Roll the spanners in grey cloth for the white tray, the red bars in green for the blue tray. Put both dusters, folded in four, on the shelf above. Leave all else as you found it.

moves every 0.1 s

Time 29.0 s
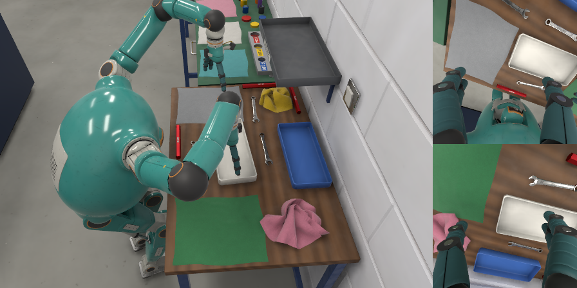C548 R509719438501600500458500591126t500425646i512574647m488574647e483661368 L498699522500600500543500410126t500575645i512426647m488426647e446656574

hold
B500502498
B500505495
B499511489
B499517483
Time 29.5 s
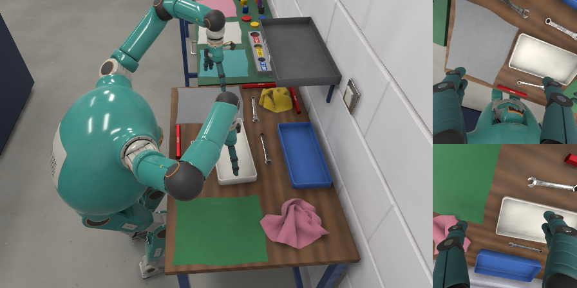C548 R508719438501600501459500591126t500425646i512574647m488574647e481661368 L498700522500600500541500409126t500575645i512426647m488426647e447656575

B499522478
B499526474
B499530471
B499533468
B498535465
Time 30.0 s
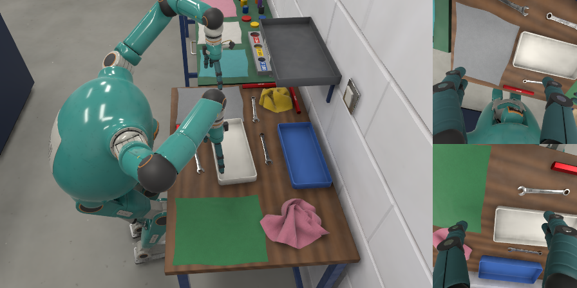C548 R497719441501600500470500595126t500425646i512574647m488574647e464661374 L496699526500600500531500405126t500575645i512426647m488426647e451656583

B498536464
B499536464
B499536464
B499535465
B499532467
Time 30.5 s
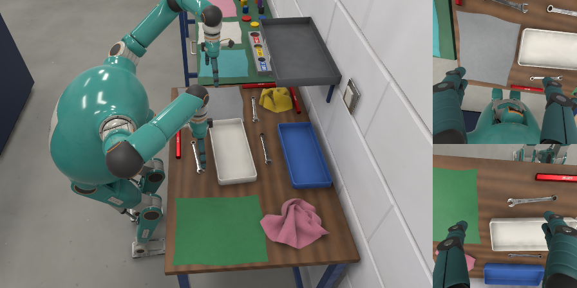C548 R484719447501600500483500599126t500425646i512574647m488574647e443661384 L495699530500600500518500402126t500575645i512426647m488426647e458656593

B499529470
B499525474
B499521479
B499517484
B499512489
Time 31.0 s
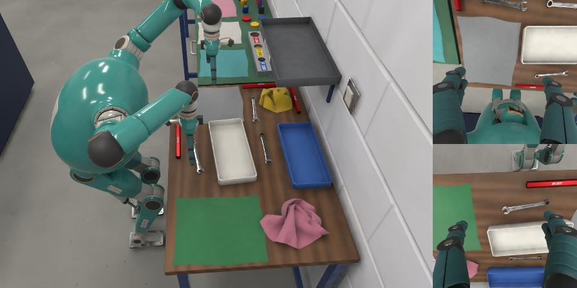C548 R477719450501600500491500600126t500425646i512574647m488574647e429661393 L495699533500600500510500400126t500575645i512426647m488426647e464656599

B500506494
hold
hold
hold
hold
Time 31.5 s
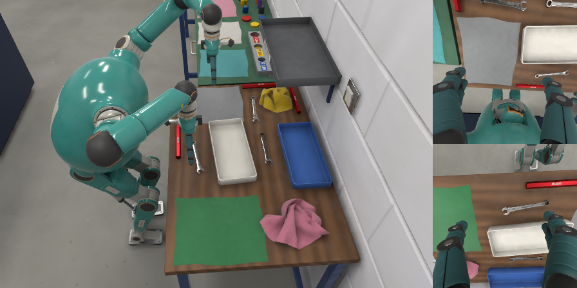C548 R477719451501600500492500600126t500425646i512574647m488574647e428661394 L495699533500600500509500400126t500575645i512426647m488426647e465656600

hold
hold
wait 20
R500500499
R500500498501499500500
R501501497e498504496
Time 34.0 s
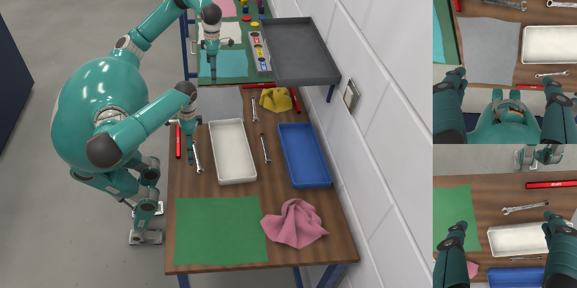C548 R477719450501600501491499600126t500425646i512574647m488574647e428662393 L495699533500600500509500400126t500575645i512426647m488426647e465656600

R501501497502499499500e497504496
R501501496502498499500e496506494
R501502496503497499500e497510492
R501503496503497499500e498513491
R501503496503496499500e500514491
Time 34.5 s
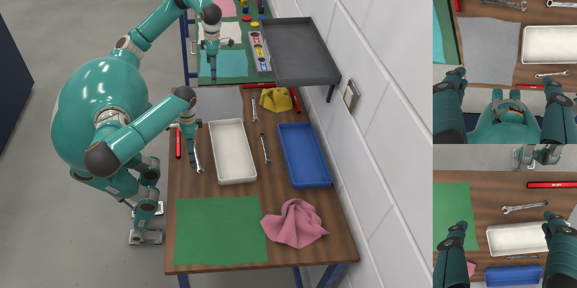C548 R477720448503600506487495599126t500425646i512574647m488574647e426667389 L495700533500600500509500400126t500575645i512426647m488426647e465656600

R501504497504495500500e501515491
R501505499504493500500e503516491
R502506501504492499500e505517492
R502506503504491499500e507517493
R502507505504490500500e510518494
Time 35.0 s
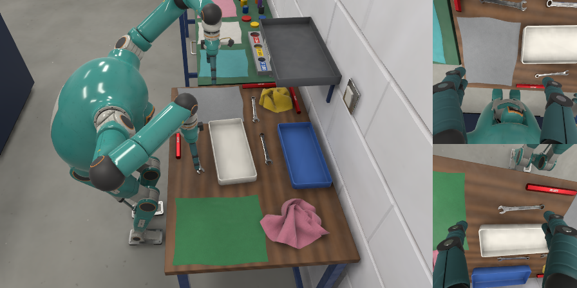C548 R478723449502599514473487595126t500425646i512574647m488574647e428675385 L495699533500600500509500400126t500575645i512426647m488426647e465656600

R501507507503489500500e513518495
R502507510503488499500e516516497
R502507512502486499500e518515499
R501507513501485500500e521512502
R501505515500485499500e521508504
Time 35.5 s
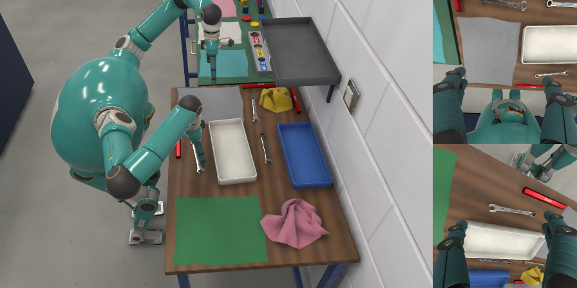C548 R479727455499598518450484585126t500425646i512574647m488574647e437684384 L495699533500600500509500400126t500575645i512426647m488426647e465656600

R501505516500485499500e521505506
R500504515499485499500e521504507
R500503515498485498500e521502508
R499503514497485498500e520498510
R499502513497485498500e518495511
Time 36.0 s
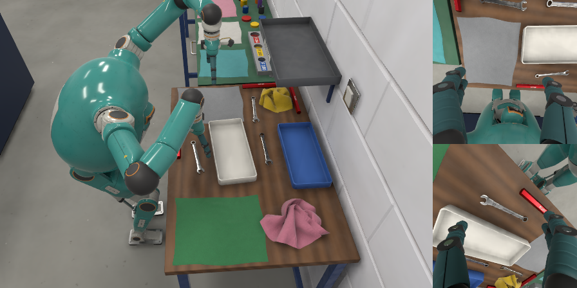C548 R479729462497599514429488570126t500425646i512574647m488574647e449685388 L495699533500600500509500400126t500575645i512426647m488426647e465656600

R499501512496486498500e517493511
R499501510496488498500e515493511
R499500508496489498500e512492510
R499500506496490498500e510492510
R500500506496491498500e510492510
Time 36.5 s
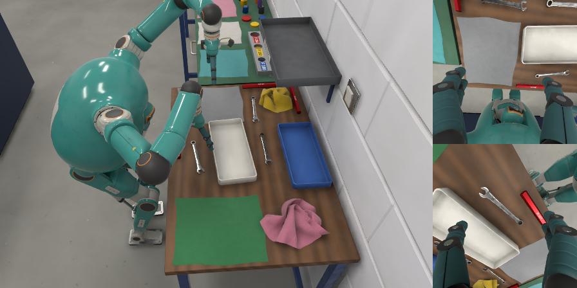C548 R479729467498600505414496551126t500425646i512574647m488574647e456681394 L495700533500600500509500400126t500575645i512426647m488426647e465656600

R500500504496493499500e508493508
R500499503497495499500e505492507
R500499502498496499500
R499499501499497499500
hold
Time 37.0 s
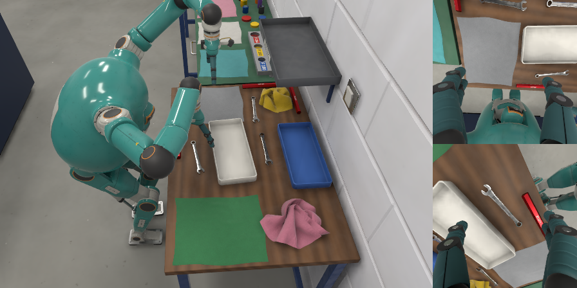C548 R479729469500600501410500544126t500425646i512574647m488574647e459678397 L495699533500600500509500400126t500575645i512426647m488426647e465656600

R500500500
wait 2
R500502500499498500500t500502501i500498501m500498501 L503505501500496500500t500497501i500502501m500502501
R500503500499497500500t500509503i500493502m500493502 L505509501500492499500t500491503i500507502m500507502
R500503500500496500500t500505500i500496500m500496500 L506511501499491499500t500495500i500505500m500505500
R500503500500496500500i500497499m500497499 L506511501499491499500
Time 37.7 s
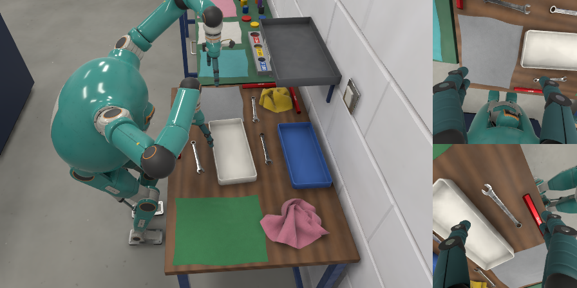C548 R479730469500600500408500540120t500431647i512569648m488569648e460679397 L497703533501600499518499402121t500569647i512431648m488431648e465657601

R500503500500496500500t500500498i500499499m500499499 L506511501499490498500t500500498i500502499m500502499
R500504500500496500500t500502499i500497499m500497499 L506511501500490498500t500498499i500503499m500503499
R500503500500496500500t500503500i500496500m500496500 L506511501500491499500t500497500i500504500m500504500
R500503500500496500500t500504500i500496500m500496500 L506511501499491499500t500496500i500504500m500504500
R500503500500496500500t500503500i500496500m500496500 L507511501499490499500t500496500i500504500m500504500
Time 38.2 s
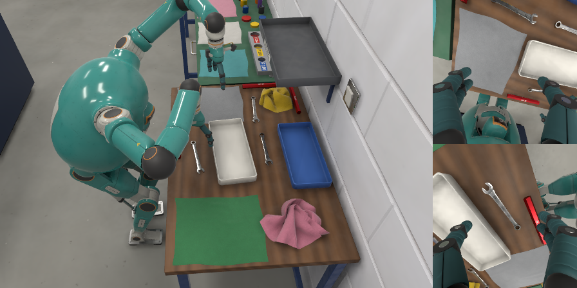C548 R479732469500600500406500533113t500434646i512564647m488564647e460679397 L500709534504600498535497406113t500566646i512436647m488436647e466659602

R500503500500496500500t500503500i500496500m500496500 L507512502500490499500i500504500m500504500
R500503500500496500500t500502500i500496500m500496500 L506512501500491499500t500497500i500504500m500504500
R500504500501496500500t500506500i500496500m500496500 L506511500499491498500t500497500i500504500m500504500
R500503501501496500500t500503500i500496500m500496500 L506510501499490498500t500497500i500504500m500504500
R500503500500496500500t500506500i500496500m500496500 L506511501499490499500t500494500i500504500m500504500
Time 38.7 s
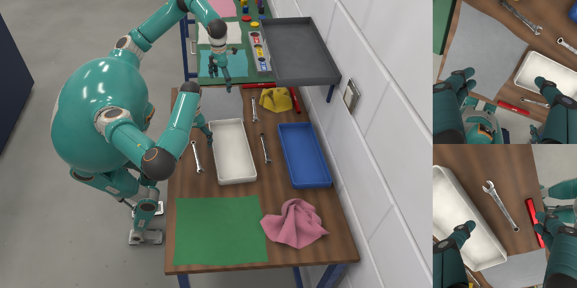C548 R479733469500600500404500527102t500439646i512559647m488559647e460680396 L504714534506600498550495413103t500561646i512441647m488441647e467660602

R500503500499496500500t500502500i500496500m500496500 L506511501500491499500t500497500i500504500m500504500
R500503500500496500500t500506500i500496500m500496500 L506511501500491499500t500494500i500504500m500504500e500500500
R500503500500496500500t500507500i500496500m500496500 L506511501499490499500t500498500i500504500m500504500e500500500
R500504500500496500500i500496500m500496500 L506511501499490498500t500494500i500505500m500505500
R500504500500496500500t500506500i500496500m500496500 L506512502500491498500t500493500i500505500m500505500
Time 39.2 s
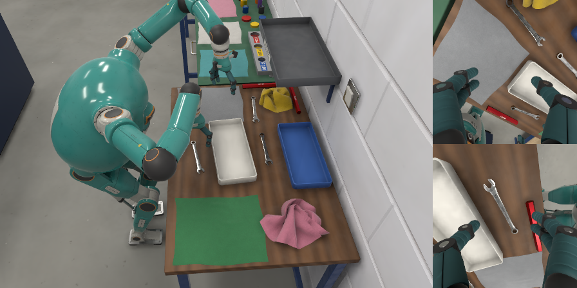C548 R479735469500600500402500519088t500448646i512553647m488553647e461681396 L507721535509600499566493425090t500555646i512447647m488447647e467661602

R500503500500496500500i500496500m500496500 L507511501500491499500i500505500m500505500
R500503500500496500500t500505500i500496500m500496500 L507511501499490499500t500493500i500505500m500505500
R500503500500496500500i500495500m500495500 L506511501499490499500t500496500i500505500m500505500
R500503500500496500500t500506496 L506511501499491498500t500494496i500505499m500505499
R500503500500496500500t500503497i500494497m500494497 L506511501500491498500t500497498i500505497m500505497
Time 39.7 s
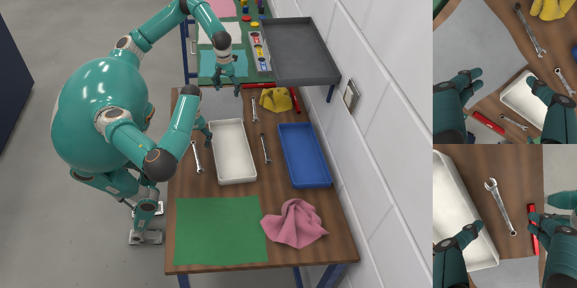C548 R479737469500600500401500511075t500455645i512547647m488547647e461682396 L511727536511599499578491438073t500545645i512455646m488455646e469663602

R500503500500496500500t500505493 L507511501500491499500t500495495i500505495m500505495
R500503500500496500500t500503496i500494494m500494494 L507511500499491499500t500496495i500505493m500505493
R500503500500496500500t500505492i500495493m500495493 L507510501499490499500t500495492i500504493m500504493
R500504500500496500500t500504494i500495493m500495493 L508510501499490499500i500504493m500504493
R500505500500495500500i500496493m500496493 L510510501499490498500t500498496i500504494m500504494
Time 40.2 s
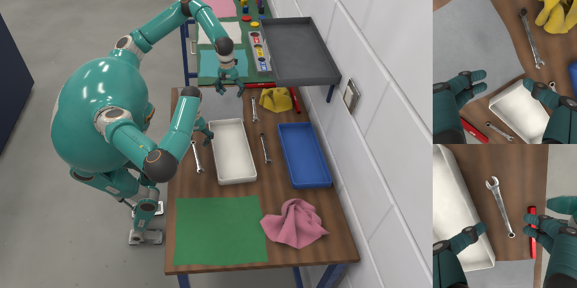C548 R479739469500600500400500504060t500461637i512538640m488538640e461683396 L514732536513599500587489452059t500538637i512463638m488463638e470665600

R500506500500495500500t500502497i500496493m500496493e500500500 L512512502499490498500t500498497i500505493m500505493
R500507500500495500500t500501499i500495494m500495494e500500500 L515513502499490498500i500504495m500504495
R500508500500494500500t500503496i500495496m500495496e500500500 L518513502498490498500t500495495i500504497m500504497
R500509500500494500500t500502497i500495498m500495498e501502500 L519513502498489498500t500497496i500504499m500504499
R500508500500494500500t500506497i500496500m500496500 L520512502498489498500t500494497i500505500m500505500
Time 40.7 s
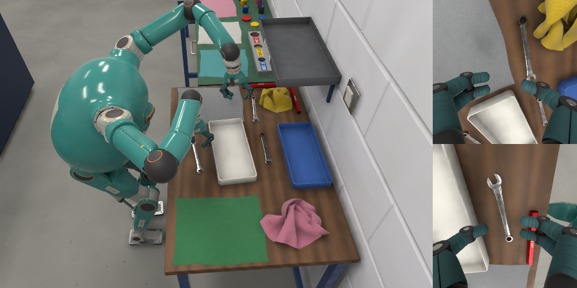C548 R479742469500600500400500494048t500466631i512531631m488531631e461683396 L522739537516599501594485469047t500534631i512469631m488469631e473669598

R500508500500494500500t500503499i500495500m500495500 L519513502498489498500t500498499i500505500m500505500
R500509500500494500500t500507500i500495500m500495500 L519513501498489498500t500494500i500505500m500505500
R500509500501494500500 L520512502498488498500i500501500m500501500e505506492
R500508500501494500500t500504499i500494499m500494499 L519512502498489498500t500491498i500503499m500503499
R499507500500495500500t500502500i500497500m500497500 L517510501499490498500t500496500i500504500m500504500
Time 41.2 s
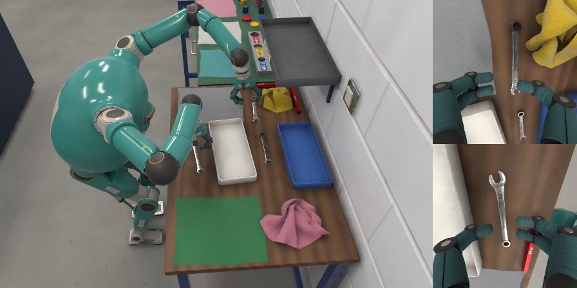C548 R479748469500600500402500482033t500473630i512524630m488524630e462685396 L534746538520598501598481493034t500526629i512475630m488475630e476673594

R500506500500496500500t500503500i500497500m500497500 L513509501499492499500
R500503500t500503500 L508505501499496499500t500501501i500500501m500500501
R500501500500499500500t500501499i500498500m500498500 Lt500496498i500504498m500504498
Rt500507497i500493498m500493498 Lt500499500i500501500m500501500
Rt500501500i500499500m500499500 Lt500498499i500504499m500504499
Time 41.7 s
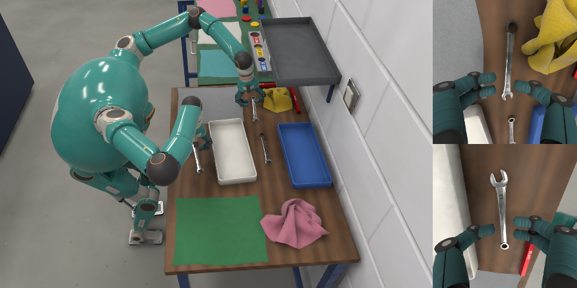C548 R479749469500600500403500478027t500476629i512521630m488521630e462686396 L538749539521598501598479500026t500522628i512479630m488479630e478675593

R500501500t500501501i500501501m500501501 L500500500t500500501i500500501m500500501
R501504500i500503501m500503501 L503504501500500503500i500501500m500501500
R501508501500499500500t500500501 L506509502500499506500t500501501i500499501m500499501
R502511501 L508513502499499508500t500500501
R503512500500499500500 L508513502499500509500
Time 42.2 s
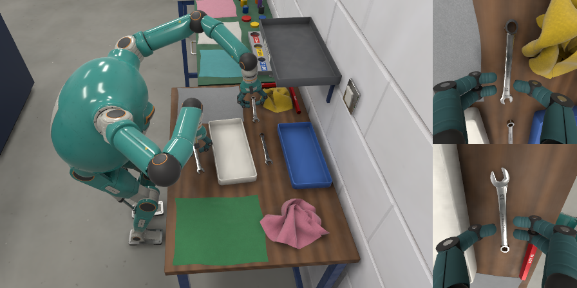C548 R479752469500600500403500477025t500478630i512520631m488520631e463687396 L540752539513599501599487501025t500522629i512480630m488480630e480679590

R502511500 L505511501499500508500t500499500
R501508500 L503509501500500505500
R500506500 L502507501500500503500
R500506500 L502506500500500503500
R500507500 L501506500500500503500
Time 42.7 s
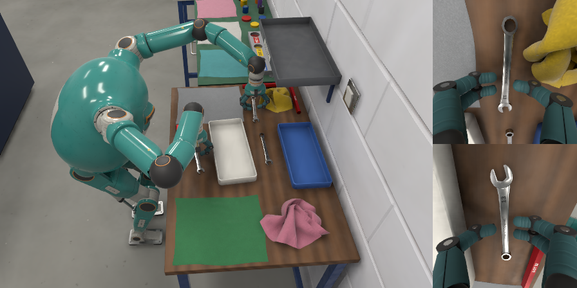C548 R480756469500600500403500476025t500478630i512520631m488520631e464689397 L541756540504600500600496501024t500521630i512480631m488480631e482685586

R500507500 L501507500500500503500
hold
L500501500500500501500
hold
hold
